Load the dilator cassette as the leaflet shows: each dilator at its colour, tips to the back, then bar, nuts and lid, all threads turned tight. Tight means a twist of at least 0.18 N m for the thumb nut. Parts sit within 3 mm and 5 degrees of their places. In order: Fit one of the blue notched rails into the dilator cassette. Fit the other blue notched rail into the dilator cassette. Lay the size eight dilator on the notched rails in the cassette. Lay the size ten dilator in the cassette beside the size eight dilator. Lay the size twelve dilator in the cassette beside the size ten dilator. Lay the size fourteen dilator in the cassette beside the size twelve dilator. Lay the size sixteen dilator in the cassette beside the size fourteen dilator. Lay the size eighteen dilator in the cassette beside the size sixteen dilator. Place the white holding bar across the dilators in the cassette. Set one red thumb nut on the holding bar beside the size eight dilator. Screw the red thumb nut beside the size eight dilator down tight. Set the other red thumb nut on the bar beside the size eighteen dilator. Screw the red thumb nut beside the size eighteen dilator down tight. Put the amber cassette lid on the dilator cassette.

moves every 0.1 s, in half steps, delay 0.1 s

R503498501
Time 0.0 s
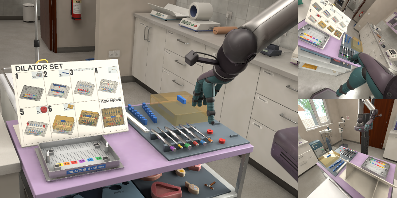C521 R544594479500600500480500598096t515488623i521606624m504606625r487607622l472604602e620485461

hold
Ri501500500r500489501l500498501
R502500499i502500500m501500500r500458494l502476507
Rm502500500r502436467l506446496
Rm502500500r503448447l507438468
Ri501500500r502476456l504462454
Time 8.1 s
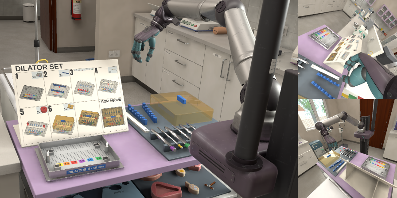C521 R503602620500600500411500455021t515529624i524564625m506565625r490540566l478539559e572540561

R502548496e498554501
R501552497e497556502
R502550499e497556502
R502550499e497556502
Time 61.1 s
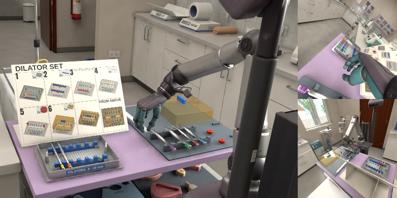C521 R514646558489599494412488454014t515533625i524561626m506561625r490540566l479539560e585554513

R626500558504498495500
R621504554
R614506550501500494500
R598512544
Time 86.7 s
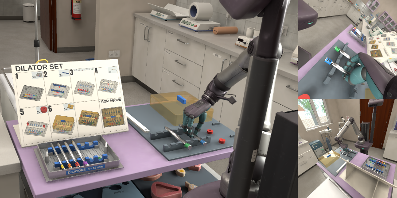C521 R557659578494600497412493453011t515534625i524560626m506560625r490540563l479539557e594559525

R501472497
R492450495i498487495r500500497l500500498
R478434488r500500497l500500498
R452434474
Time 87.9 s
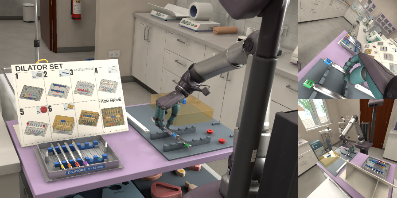C521 R522647561490599495412489454010t515534625i524559626m507559626r490541557l478541551e585554513

R384498442
R384496442499502506500
R384496442499502506500
R384496442497502507500
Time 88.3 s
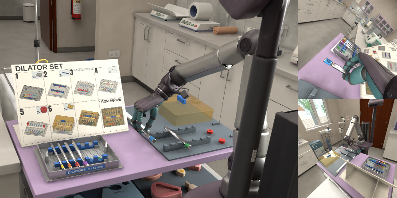C521 R501647551488599493412486455010t515534625i524559626m507559626r490542556l478541551e581555515

R385498444
R384498442497502507500
R385498444
R389500443500502507500
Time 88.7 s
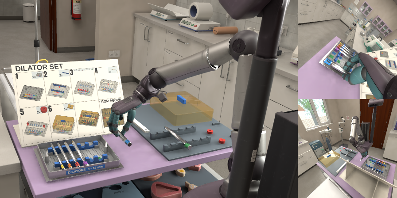C521 R481647542485599492412483456010t515534625i524559626m507559626r490542556l478541551e574557520

R394502447499502506500
R414512456499500506500
R440524470
R467534483499500503500t504524490r500501499
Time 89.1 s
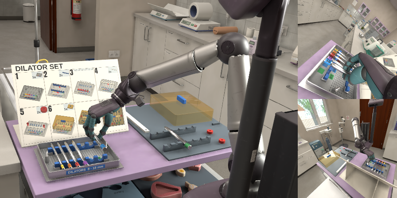C521 R463649533483598491412480457010t515534625i524559626m507559626r490542556l478541551e566561524

R488534493
R498524497
R503512501
R504502499
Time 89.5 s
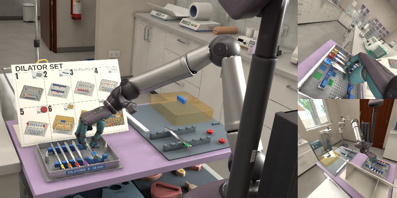C521 R460654532482598491412480457010t516534624i524559626m507559626r490543556l478541551e563563527

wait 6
R504498499
hold
hold
R503496501
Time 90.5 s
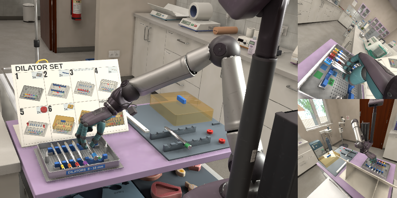C521 R460655532482598491412480457010t516534624i524559626m507559626r490543556l478541551e564563527

hold
R503498501
R502502499
R500508500497498499500
R500510500
R503512501
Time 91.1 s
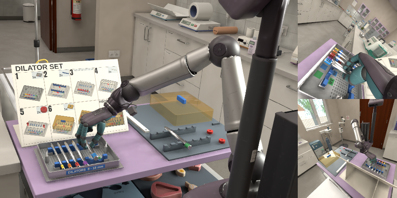C521 R460655532482598490412479457010t516534624i524559626m507559626r490543556l478541551e563564529

R504514499
R504520499
R502522499
R502520499
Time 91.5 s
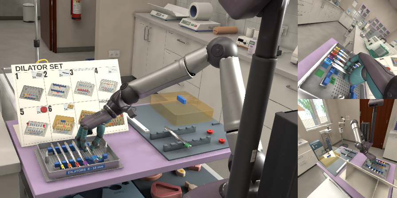C521 R460659532482598489412479457010t516534624i524559626m507559626r490543556l478541551e562565531

hold
hold
hold
R502500499t502518494i498491497m498492496
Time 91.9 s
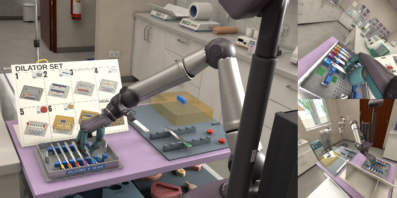C521 R460661532482598489412479457010t516534624i524559626m507559626r490543556l478541551e562566532

R503500501t501506498i499497499m499497499
Rt500499500i500501500m500501500e497498495
Rt500497500i500503500m501504500
Rt500496500i500505500m501505500
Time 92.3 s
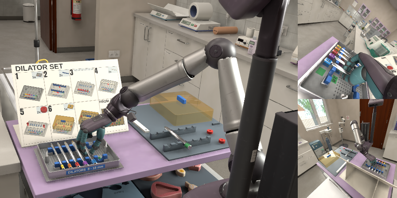C521 R460661532482598489412479457014t516532625i524561626m507560625r490543556l478541551e561566531

hold
Rm500504501
Rm500504501
R502496496m500505501
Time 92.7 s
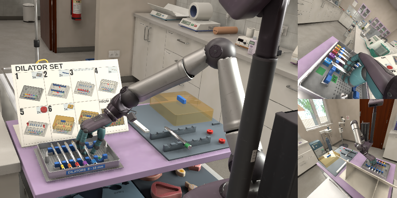C521 R460661532482598489412479457019t516529625i524564626m507562625r490543556l478541551e561566531

R501480497
R503462498
R517438503m501504501
R538426514502500499500m500499500r500499504l500499502
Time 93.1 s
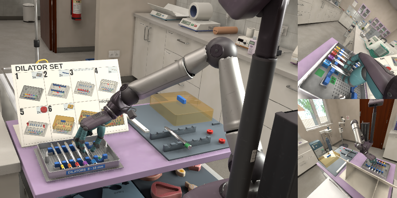C521 R461656532482598489412479457022t516529625i524565626m508567626r490543556l478541551e563564528

R569436529503500498500t500501500m499498500r500499503l500498505
R598460541502500496500i500499500r500498507l500499504
R617482548502498496500m499498500r500499504
R624492551503498493500l501500502
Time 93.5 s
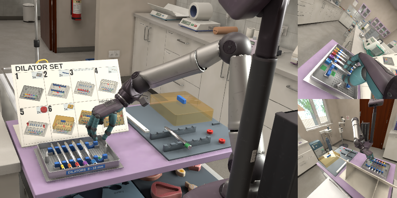C521 R475648538484598491412481456020t516530625i524564626m507565626r490541562l478540556e573558521

R624496551t499500500r500500502l500500502
R625498552503498493500
R625500552503498493500r500500502l500500502
R625500552503498493500r500500502
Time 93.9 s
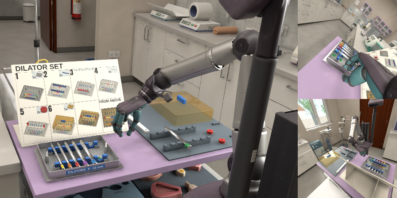C521 R496647547487599493412485455019t515530625i524564626m506564626r490541564l478540558e581555516

R624498551504498495500
R625498552504498495500r500500502
R624500551504498495500l501499501
R624502551503498493500
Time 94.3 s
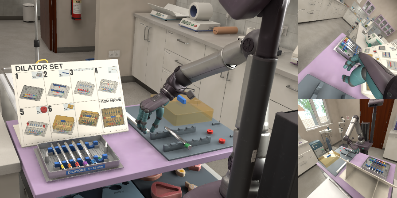C521 R517647557489599495412488454019t515530625i524564626m506564626r490541566l478540559e586554512

R617504548503498493500
R609506546
R592512538501500494500
R575516530
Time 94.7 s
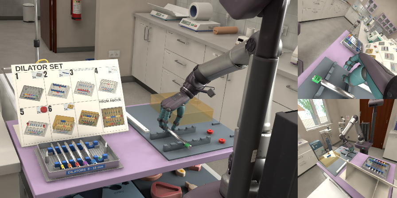C521 R536648565492600496412491453019t515530625i524564626m506564626r490541566l479539560e589554513

R548520519502500496500
R528522510
R514516503
hold
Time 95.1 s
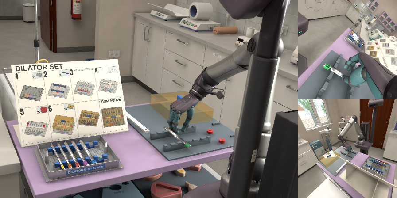C521 R543652568494600497412493453019t515530625i524564626m506564626r490541566l479539560e590555515

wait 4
R499498498
hold
hold
R501500497
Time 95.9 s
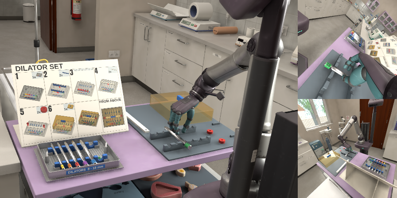C521 R543652568494600497412493453019t515530625i524564626m506564626r490541566l479539560e590555515

R501500497
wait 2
R500510500t500498500i500502500m500502500
R500522500
R500532500t500499500
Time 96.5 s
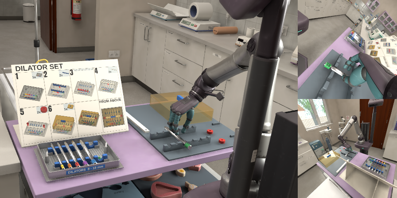C521 R542654568494600497412493453022t515528625i524565626m506565626r490541566l479539560e590555516

R502532499500498500500
R502528499
R502522499
R502512499
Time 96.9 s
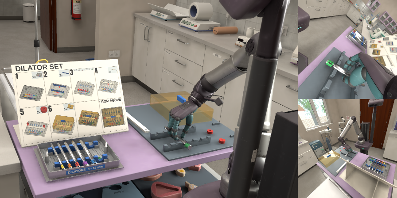C521 R542659568494600497412493452023t515528625i524566626m506566626r490541566l479539560e591557520

hold
hold
hold
Rt500506500i500493500m500494500
hold
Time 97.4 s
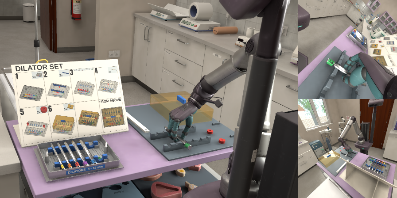C521 R542660568494600497412493452021t515529625i524565626m506565626r490541566l479539560e591557520

Rt500506500i500493500m500494500
Rt500502499i499497499m500499499
Rt501512496i498493497m499494497r500500498l500500499
Rt503523491i498488495m499490495r500500497l500500497
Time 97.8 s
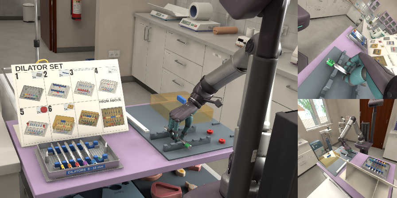C521 R542660568494600497412493452014t515531625i524560626m506561625r490541566l479539559e591557520

Rt504530488i497485494m499487494
Rr500500497l501500497
R501490497t503528489r500500497l501501497
R501472497
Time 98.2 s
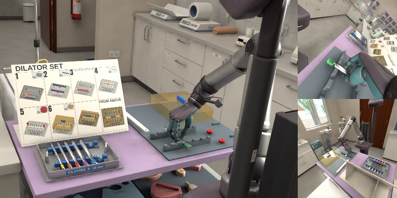C521 R542660568494600497412493452012t515533624i523560626m506560625r491541563l479539556e591557520

R494452494i498484494m500487494r499500497l500500498
R481434489498502501500r499500497l500500498
R454434477
R424452464498502504500i498485494r500501497l500501498
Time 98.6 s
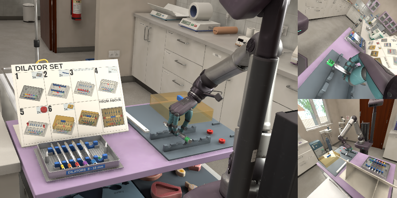C521 R539651566494600496412493453012t514533624i524560626m507560625r490540559l479540553e589554514

R400472453499502506500
R388488446497502507500
R386494446497502507500
R385498444497502507500t504528488i497486495r500501499l500501499
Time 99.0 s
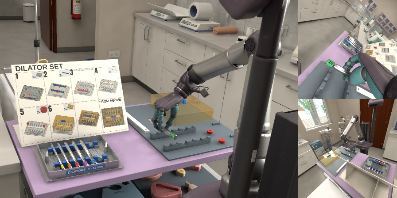C521 R523647559491599495412490454012t514533624i524559625m507560625r490541557l479541552e587554511

R385498444497502507500
R386498443497502507500
R387498444497502507500
R387498444498502508500
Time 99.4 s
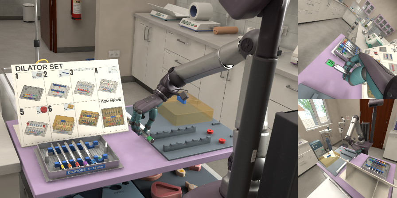C521 R503647550488599493412486455012t514533624i524560626m507561625r490542556l478541551e583554513

R386498446498502508500
R386498446498502508500e459512525
R390498448497502507500
R398502450497502507500
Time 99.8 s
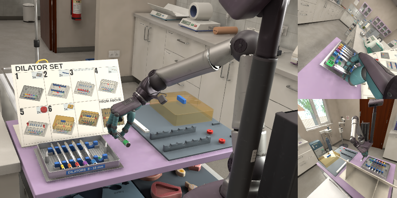C521 R481648539484598492412482456012t514533624i524560626m507561625r490542556l478541551e575556518

R416510459
R444526472
R471534485
R491534494
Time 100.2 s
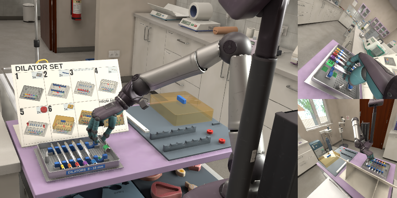C521 R468651534482598491412480457012t514533624i524560626m507561625r490542556l478541551e569560523

R501524497
hold
hold
hold
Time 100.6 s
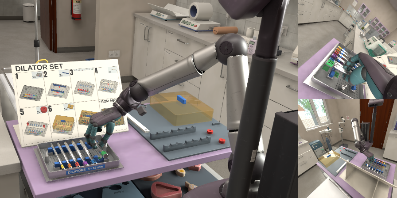C521 R468655533482598491412480457012t514533624i524560626m507561625r490542556l478541551e568561525

Rt505527488m498486493r500501499
hold
hold
hold
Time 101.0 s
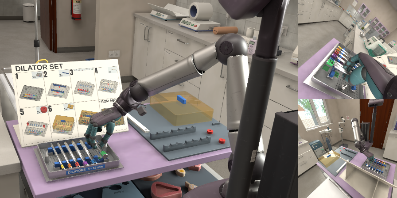C521 R468655533482598491412480457012t515533624i524560626m506560625r490543556l478541551e568561525

hold
R503496501
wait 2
R503502501499500503500
R502506499499498503500
R502510499
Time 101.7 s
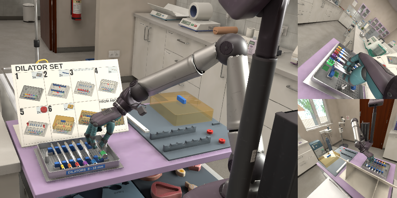C521 R468655533481598491412479457012t515533624i524560626m506560625r490543556l478541551e568561526

R502510499
R503516498
R503522498
R503524498
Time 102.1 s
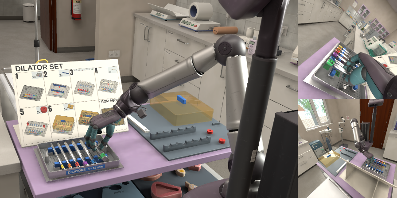C521 R468658533481598490412479456012t515533624i524560626m506560625r490543556l478541551e568562528

R503520501
R503512501
hold
hold
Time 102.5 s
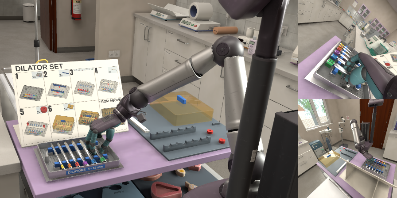C521 R468661534481598490413479457012t515533624i524560626m506560625r490543556l478541551e567564530

R503500498t503521493i498488496m499490496
Rt501507498i499496499m500497499
Rt500499500i500501500m500501500
Rt500497500i500503500m500503500
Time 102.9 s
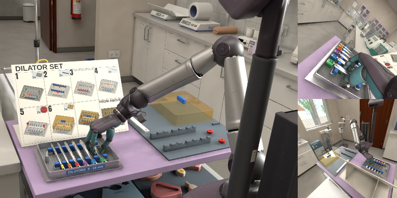C521 R468661534481598490413479457014t515532624i524561626m506560625r490543556l478541551e567564530

Rt500496500i500504500m500505500
Rm500504500
Rt500499500
R502500499m500504501
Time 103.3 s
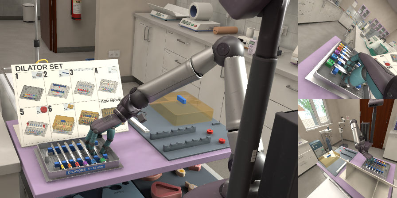C521 R468661534481598490413479457020t515528624i524564626m506563624r490543556l478541551e567564530

R502498499
R502482499m500504501
R502464499m500504501
R502446499i500502500r500500501
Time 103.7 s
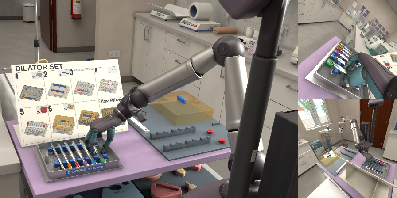C521 R468659533481598490413479456022t515529624i524565626m506566625r490543556l478541551e568563529

R502440499i500501499m500499500r500499502l500499501
R502446499r500498506l500498505
R502460499i499499500r500499504l500499504
R504478499r500499506l501499506
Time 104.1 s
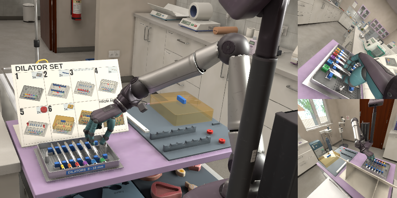C521 R468650533481598491413479456022t515529624i524566625m506565625r490541560l478540554e570560524

R504488499r500499505
Rr500499505l501499504
Rr500500502l500500502
Rr500500501
hold
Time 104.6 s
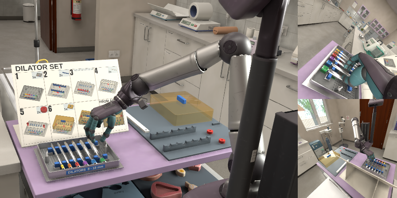C521 R468649533481598490413479456021t515529624i523565626m506565625r490540566l479539559e570559523

Rt500496501i500506501m500496498
Rt499484502i498519502m499484486
Rt500470501i497532500m499477466
Rt500465498i494533497m500483460
Rt501474497i494523496m501495469
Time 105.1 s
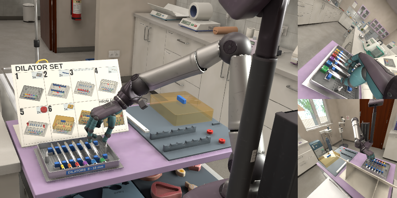C521 R468649533481598490413479456044t515508626i521590627m505544601r490540566l479539559e570559523

Ri495510497m501500484
hold
Rm500500495
R502496499t499505501i499495501
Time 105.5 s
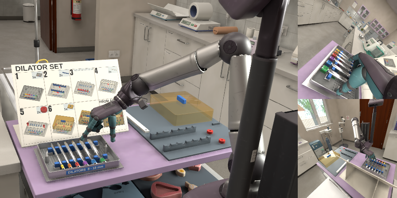C521 R468649533481598490413479456069t515489623i516603625m506543577r490540566l479539559e570559523

R502482499t500515501i500488501
R503462501t500515500
R510434508502500499500t500512496i500494499
R519418519t500509490i500494490
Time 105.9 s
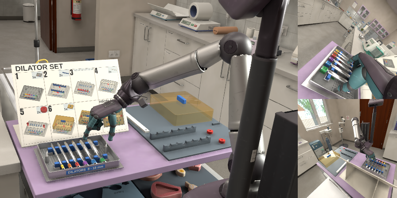C521 R468645534481598491413479456049t515503624i515590626m506543574r490540566l479539559e571558520

R539428546502500496500t501511483i500491485
R558452574503498493500t501510486i501489483
R571478597503498493500t501511491i501490490
R572490603505496492500t500510497i501489496
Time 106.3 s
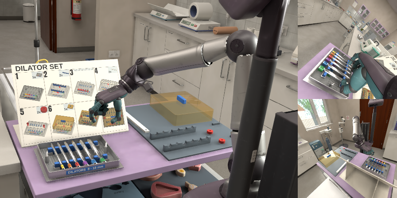C521 R473635540483598492412481456032t517515609i516580612m506543574r490540566l479539559e574556517

R570496607505496492500t499502499i500498498
R565498610503496491500t500506498i501494497m500500497r500500498l500500498e497516540
R559500617503498491500t500501500i500497500m500501500r499500500l501500500
R552500616503498491500i500497501m500500501l500500501
